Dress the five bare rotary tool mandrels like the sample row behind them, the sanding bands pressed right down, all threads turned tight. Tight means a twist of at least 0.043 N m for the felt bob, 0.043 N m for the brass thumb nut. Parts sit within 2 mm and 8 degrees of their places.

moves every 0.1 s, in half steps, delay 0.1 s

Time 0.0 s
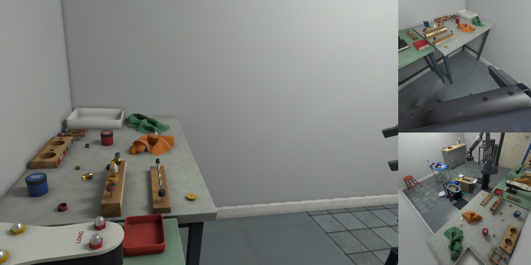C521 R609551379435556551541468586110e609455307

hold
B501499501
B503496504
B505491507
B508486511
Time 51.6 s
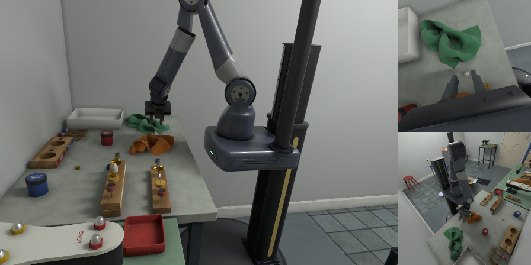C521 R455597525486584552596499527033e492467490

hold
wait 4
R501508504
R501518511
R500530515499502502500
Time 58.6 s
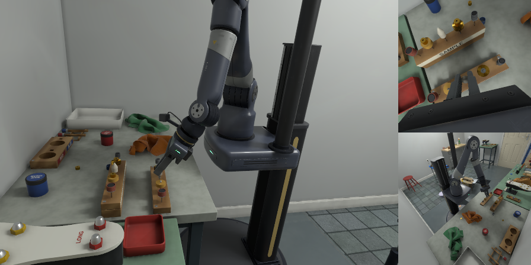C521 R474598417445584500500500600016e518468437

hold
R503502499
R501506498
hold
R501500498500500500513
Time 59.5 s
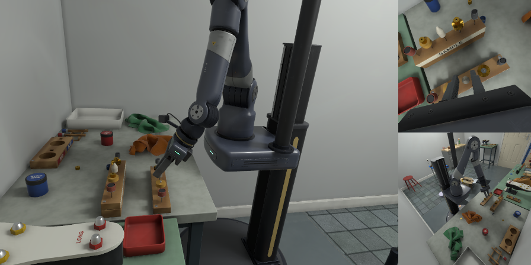C521 R474599417446584500501500600029e518469437

R504500499503492490500
R504500501505488485500
R504500499505484478500
R506500500506480473500
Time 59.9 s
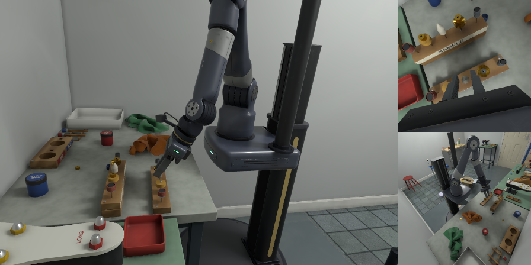C521 R474599417453588499494498600029e516467441

R507500498507478471500
R507502498506476473500
R507502498506476473500
R509504499507476471500
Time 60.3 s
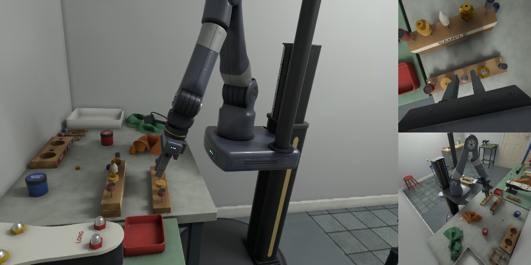C521 R474599417470595497479497598029e514466445

R509506497507476471500
R508506496506478473500
R507504498505482476500
R507504498503486484500
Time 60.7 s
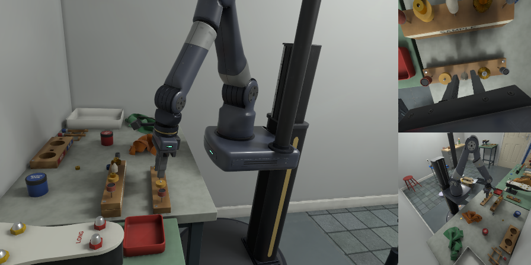C521 R475600417494600499461499592029e508467446

R507502498501490490500
hold
hold
hold
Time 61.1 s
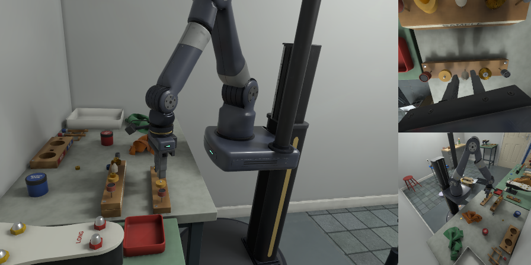C521 R476600416500600499455501589029e506468446

hold
hold
R500502500
R498504499502500501480
R498504499
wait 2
